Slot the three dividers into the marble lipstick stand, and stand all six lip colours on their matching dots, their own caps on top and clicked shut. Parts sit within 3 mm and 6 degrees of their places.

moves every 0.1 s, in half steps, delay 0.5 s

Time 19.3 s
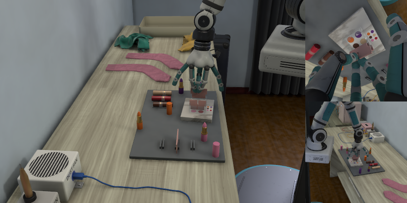C529 R536642522490599487480485403000t500493646i590471645m506506648r495506649l410471645e593492533

R502500501
R503504500500498500500
R503508500
R500510500
R502510501
R503508500
R504508501
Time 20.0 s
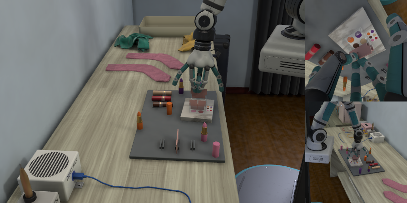C529 R536642522490599487479485403000t500492646i590471645m506506647r495505649l410471645e593492534

R502508501
R502510501
R502510501r512482486
R503508500
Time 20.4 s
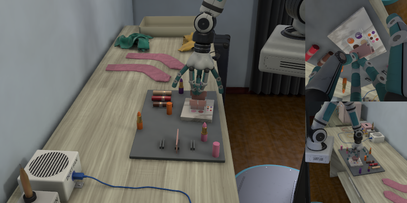C529 R536644522490599487480485403000t500492646i590471645m506506647r495505649l410471645e591493533

R503508500
R502510501
R502510501
R502508501
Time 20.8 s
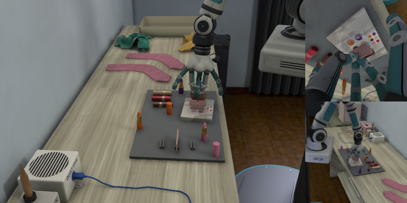C529 R536647522490599487480485403000t500492646i590471645m506506647r495505649l410471645e589494533

R502508501
R502506501
hold
hold
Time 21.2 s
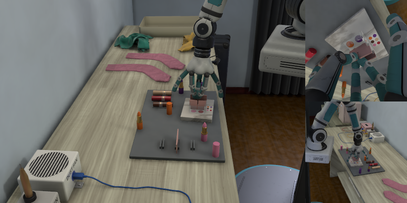C529 R536648521490599487480485403000t500492646i590471645m506506647r495505649l410471645e587495533

hold
R503500500t500507496m494494495r506490493
Rt500501500m500499500r500499500
Rt500499500m500501500r499501499
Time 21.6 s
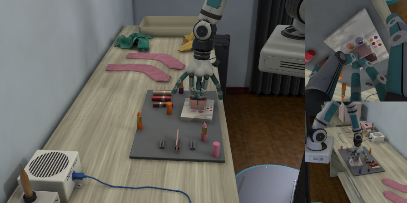C529 R536651522490599487480485403000t500492646i590471645m506506647r495505649l410471645e585496533

Rm500501500
Rt500499499m500500499r500501498
Rm501501499r500501498
Rt500495500i502500499m503504500r498504499l498500499
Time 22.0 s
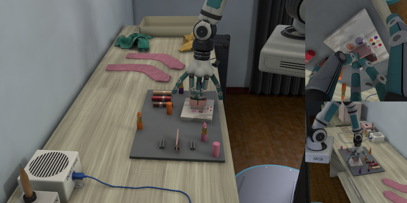C529 R536651522490599487480485403001t500492646i590471645m507506648r495506649l410471645e585496533

Rt500494500i512496493m502504500r497505499l488496493
Ri513496492m501503499r498504499l485495491
Rt500499500i513496492l485495490
R503494500t500501500i511496492m499501500r500501500l488496491
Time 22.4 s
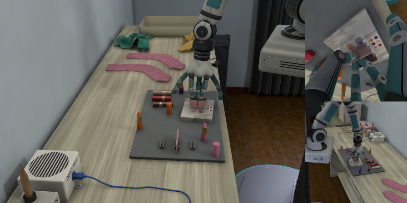C529 R536651521490599487480485403004t500490647i590471645m507507648r493507649l410471645e585496533

R499478494501506498500i509497493l491497493
R494464485500516497500i507498494
R485468465499530494500i505499496
R479482447499544492500t500499500m501501499r500501500l499500499
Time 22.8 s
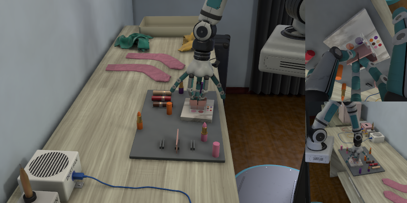C529 R536651521490599487480485403014t500484646i600468639m509511647r491511647l399467638e585496533

R473492437500552490500
R470498435500558490500m501501500
R470500432501560493500l498499498
R470500432501562493500
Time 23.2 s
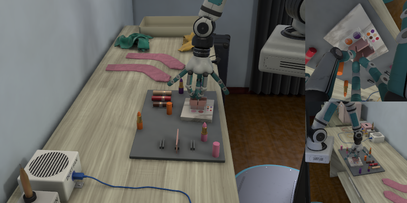C529 R535646519490599488472486405014t500485646i610464631m509512647r491512647l388464630e588494532

R470498429501562493500
R470500429501562493500
R470500429501562493500
R470500429502562494500
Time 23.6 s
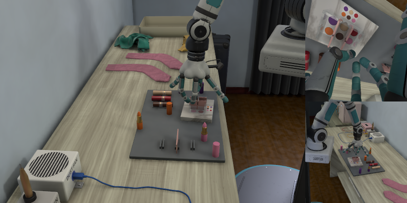C529 R530645507493599491442489420015t500484646i613464629m509512646r491513647l389464631e586496525

R471500431504562495500
R470500432504560495500
R477504446503550497500
R486512463501534498500
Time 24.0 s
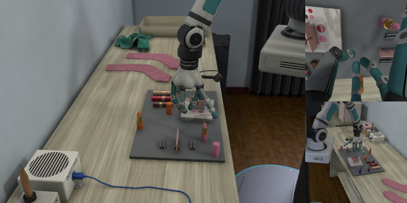C529 R523645492496600495412494453016t500484646i613464629m510513647r491513647l387463629e582500517

R494510482500518500500
hold
R502498501
hold
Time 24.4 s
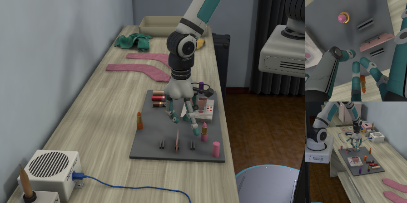C529 R516646475499600500400499501016t500484646i613464629m510513647r491513647l387463629e578507508

R502500501
R502510501
R502522501498498499500m499499500r500499500
R502528501t500504500m497496500r502496500
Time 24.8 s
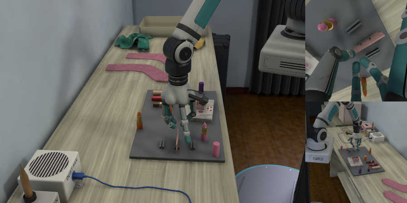C529 R515648472500600501401500513016t500484646i613464629m510513647r491513647l387463629e576510505

R502528501499500502500r503496500
R502518501t500505500m496495500r503496500
R503506500t500505500m496495499r504495499
Rt500505500m496494501r504495500
Rt500505500m495494501r505494502
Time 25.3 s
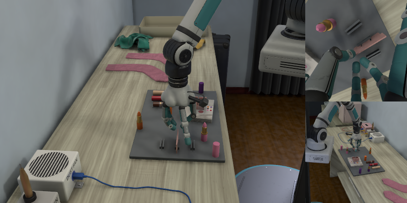C529 R515651472500600500401500512016t500484646i613464629m509513647r491513647l387463629e574512505

R502500501t500504498m495495497r505494499
Rt500509493i497500502m493491491r507492491l503501503
Rt500515489i494501505m490487487r510488486l506502505
Ri494502505m489487488r510488487l508503507
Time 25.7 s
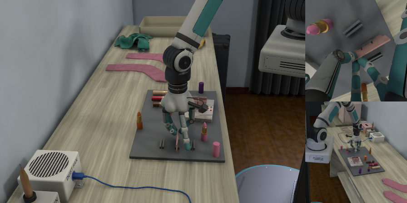C529 R514655472500600500401500512007t500489646i613464629m507509648r493509647l387463629e573514504

Rt500515491i494502505m489486489
R505480504i494502505r510487490l506502505
R507458508i494502505l506502505
R514444524i494502504l506502504
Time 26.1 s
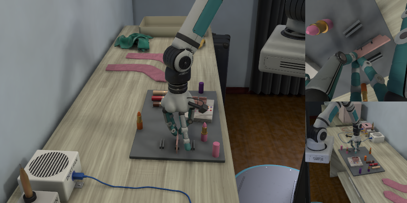C529 R514655472500600500401500512001t500492647i612464630m506506649r494506650l387463629e572514504

R523444544500502503500i495502503l503501502
R536454567500504503500
R545468588502506504500i495502503r510487491
R549480599502506504500i494502503
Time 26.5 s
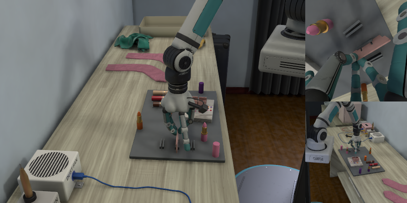C529 R514655472500600500401500512000t500494645i606466635m506507648r494507647l395466636e573513504

R549486601502506504500
R551488603501506506500i496501502
R552490601502504507500i496501502
R550488600503504505500
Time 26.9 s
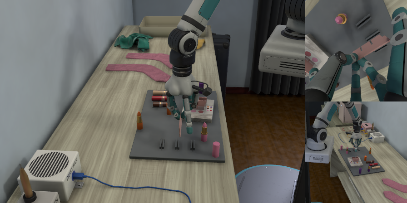C529 R518644478498600500401498513000t500494645i598468641m506507648r494507648l403469642e580504511

R549488599502506504500
R541496580502506504500
R528508554
R514508527
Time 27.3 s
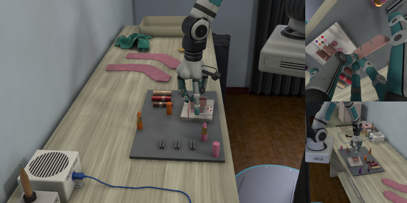C529 R527640499495600500402495518000t500494645i592470644m506507648r494507648l403469642e589495522

R505504509
Rt500515490m489485488r510488491
hold
hold
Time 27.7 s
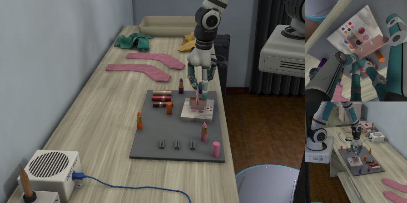C529 R538638522491600501403491522000t500494645i589471645m506507648r494507648l403469642e597490531

R502502501499500502500
R500506503
R502508501497502500500
R500508500
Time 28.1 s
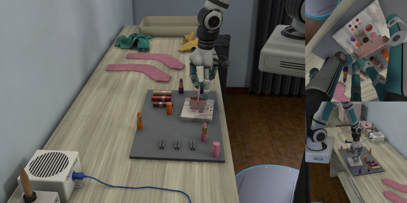C529 R539640526491600502403490522000t500494645i589471645m506507648r494507648l403469642e597490532

R502508501
R502510501r509489491
R503510503
R502508501
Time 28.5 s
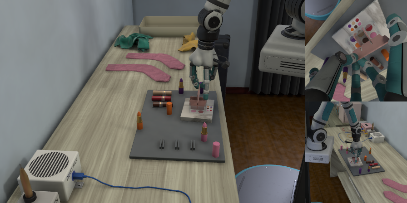C529 R539641526490599501403490522000t500494645i589471645m506507648r494507648l403469642e596490532

R503508500
R503508500
R502510501
R502510501
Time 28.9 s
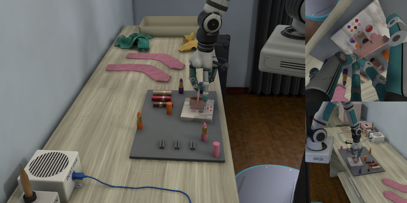C529 R539642526490600501403490523000t500494645i589471645m506507648r494507648l403469642e594491532

R502510501
R503508500r509489493
R503508500
R503510503
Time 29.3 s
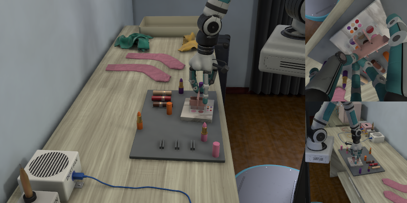C529 R539645526490600501403490523001t500494645i589471645m506507648r494508648l403469642e592492531

R503510503
R502508501
R503504500
Rt500515490r508491493
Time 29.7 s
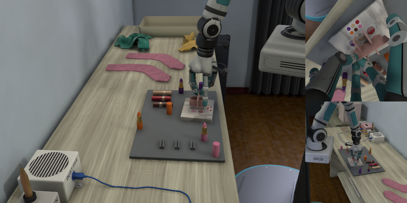C529 R539647526490600501403490523001t500494645i589471645m506507648r494508648l403469642e590493531

hold
hold
R502502501t500510493m492489492r506493495l498499499
R502504501t500502499m498497499r502498499l499500500
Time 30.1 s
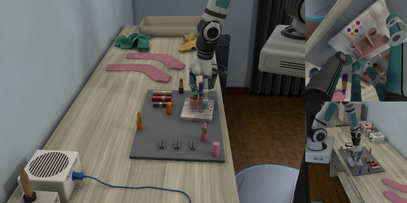C529 R539650526490600501403490523000t500494645i589471645m506507648r494507648l403469642e588495531

Rt500499500m501500500r500501500
Rm500501500r499501500l501500501
Rt500500499m500501499
Rt500500499m500501499r499502500
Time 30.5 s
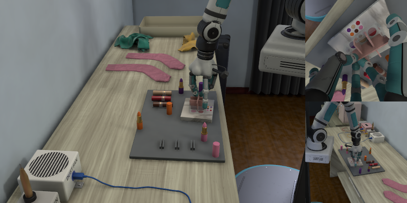C529 R539650526490599501403490523001t500494645i589471645m506508648r494508648l403469642e588495531

Rt500497499i502500499m501503499r497505500l498500499
Rt500493500i511497494m502504499r496507500l492498495
Rt500492501i515495491m501503499l489496491
Rt500496501i517494489l492497494
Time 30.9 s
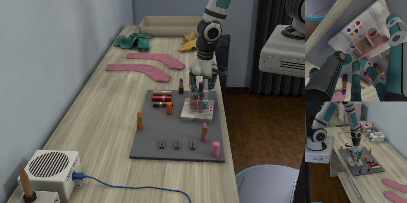C529 R539650526490599501403490523004t500492646i589471645m507508649r494508648l403469642e587495531

Rt500500501i512496491
Ri508497493r498503501l491497492
R502496501i504499496l493498494
R499478502500498500500r499502501l494498494
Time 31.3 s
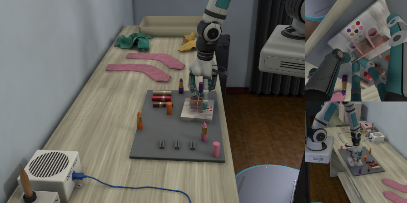C529 R539650526490600501403490523007t500490645i590471645m508510648r493509646l402468641e587495531

R495458503500492500500r501499500l496499496
R477452512501476498500r502498500l497499497
R456460519503460497500t500498500m501502500r500499500l498499498
R439482525504450495500t500494500m503504500r498503500
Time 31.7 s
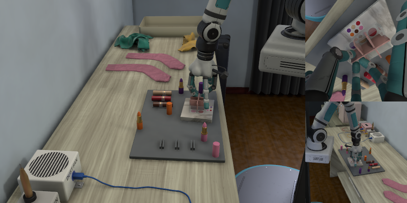C529 R539650526490600501403490523014t500485647i608465633m508512647r491513646l393465635e587495531

R433502528505444497500t500492500m505506500r496505500l496499496
R432512530505440497500
R432514530504440495500
R432516530503440497500
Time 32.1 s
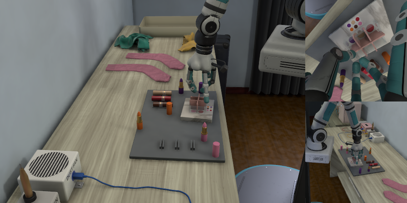C529 R537644527490600500402491515015t500485647i608465633m509512647r490514647l391464632e592492532

R432516530503440497500
R433516528503440497500
R432516527503440497500
R433516528501440498500
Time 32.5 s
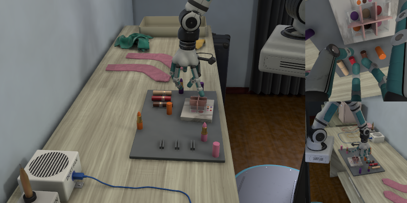C529 R523643532494600500403494475027t500478647i608465633m512517647r488517647l390464632e585496534

R437516527501444498500
R455518520501460498500
R473518511500474500500
R489512507500488500500
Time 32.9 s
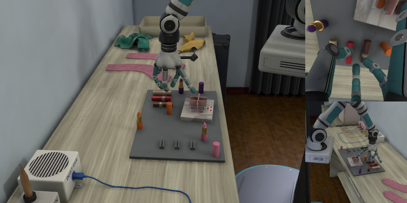C529 R508647538497600500424498435029t500477647i608465633m514518647r487518647l390464632e574504537

hold
hold
hold
hold
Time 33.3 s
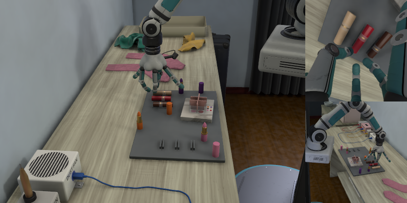C529 R494651543500600500454500411030t500477647i608465633m514518647r487518647l390464632e565514540

R501512498
R501526498
R501530498
R501526498
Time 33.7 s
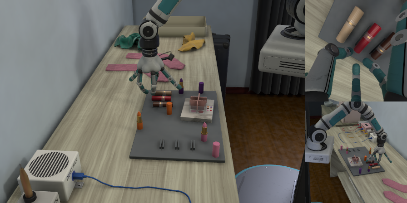C529 R493653544500600500459500409030t500477647i608465633m514518647r487518647l390464632e563516540

R503524500
R504522501
hold
R502502501
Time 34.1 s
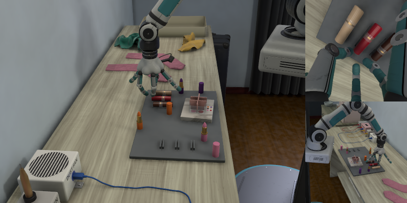C529 R493655544500600500459500409030t500477647i608465633m514518647r487518647l390464632e562517540

Rt500502500i505498496m499498500r502498500l498499498
Rt500505500m497496500r503495500
Rt500505500r503495500
Rr501498499
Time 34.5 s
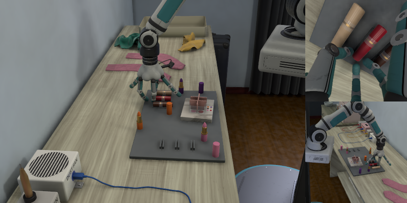C529 R493661543500600500459500409030t500477647i608465633m514518647r487518647l390464632e559521540

Rt500503498i498500501m498497498r502497498l499500499
Ri495502504l501500501
Rt500503499i495502504r502498499l502501501
Rm498498499l502501501
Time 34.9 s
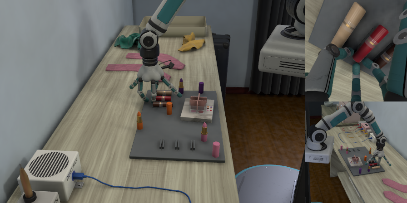C529 R493662544500600500459500409026t500479647i611464631m513517647r488517647l390464631e559521540

Ri498501502l501500501
Rt500502499i498501502l504501503
Ri498501502m499497499
R503494500i497501503l503501502
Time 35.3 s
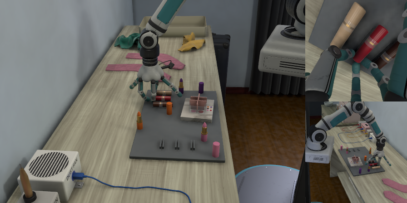C529 R493662544500600500459500409019t500482646i611464630m511515646r490513646l390464632e559521540

R503478500l502501501
R503456500
R502438501
R502430501
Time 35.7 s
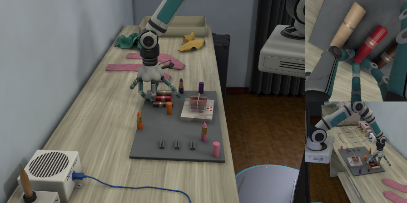C529 R493662544500600500459500409017t500483646i607466634m511515646r492512645l392465634e559521540

R506426499500502500500i501499499
R514432499500504500500
R539456493500510500500
R560486489500514500500
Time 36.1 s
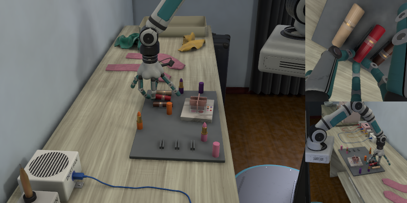C529 R493657543500600500459500409017t500483646i604467637m511515647r492512645l397467637e561518540

R556508488500514500500
R536518493498510499500
R517514498
hold
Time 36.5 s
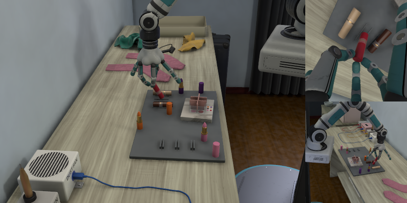C529 R494643543500600500457500410017t500483646i605466636m511515647r492512645l397467637e568510540

R503498500
hold
R506498499
R522496495
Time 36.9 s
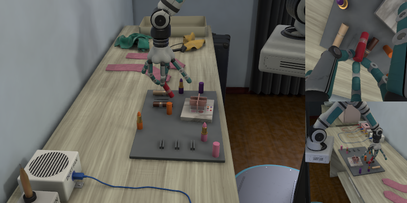C529 R503642541499600500450500414017t500483646i605466636m511515647r492512645l397467637e573505539

R542494490
R551494487
R544496490502500501500
R531502494
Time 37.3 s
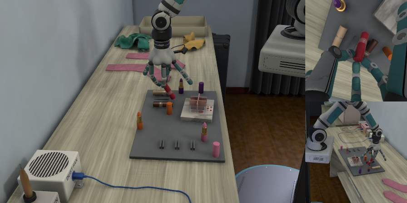C529 R504644541500600500449500414017t500483646i605466636m511515647r492512645l397467637e573505539

R519506495
R524500496
R533490494
R548488492
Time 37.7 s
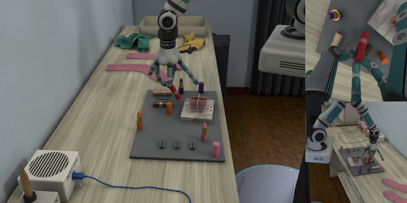C529 R511643539500600500449499414017t500483646i605466636m511515647r492512645l397467637e577502538

R552494490
R545500492
R536502493
R524496496
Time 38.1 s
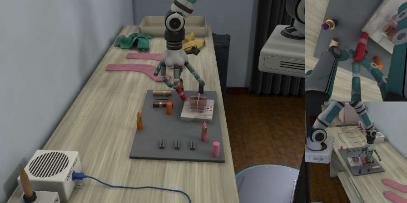C529 R516644538499600500449500414017t500483646i605466636m511515647r492512645l397467637e579500537

R513486497
R507482501
R507482501
R506488499
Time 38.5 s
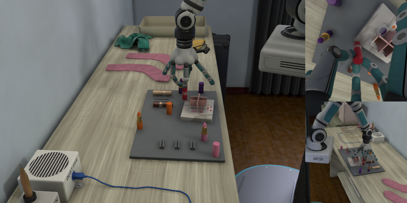C529 R526643536499600500449500414017t500483646i605466636m510515646r492512645l397467637e585496536

hold
hold
hold
R503474497t500504498i499501501m497494497r502497499l501500501
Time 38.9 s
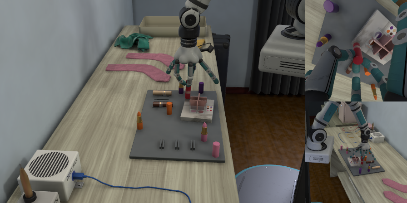C529 R529641536499600500449500414017t500483646i605466636m511515647r492512645l397467637e588494536

R507454488500498500500t500506497i496501503m496492496r503495498l504501503
R516450461500496497500t500507497i494502504l505502504
R524460432i494502504m496492496l506502504
R530474411498496496500t500504498i495502503m497494497r501499499l507502504
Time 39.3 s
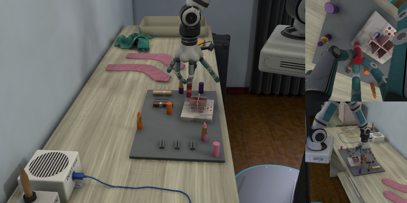C529 R529639535500600500449500414017t500483646i605466636m511515647r492512645l397467637e589494536

R534488407498494496500t500505498i495502503l506502504
R526502426498494496500t500506497i495502503r502498498l506502503
R516510454i495502503m496493496
R508508481t500507496i496501502r503497498
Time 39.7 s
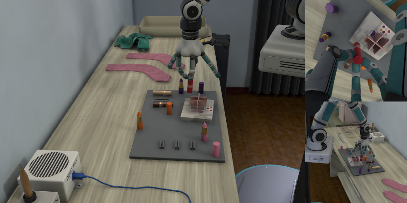C529 R531632532500600500450500413015t500483646i602467638m510514646r493510645l400467639e595491535

Rt500504498m498494497r501499500l502501501
Ri498500501l501500500
Ri498500501r501499499
R502500501l499500500
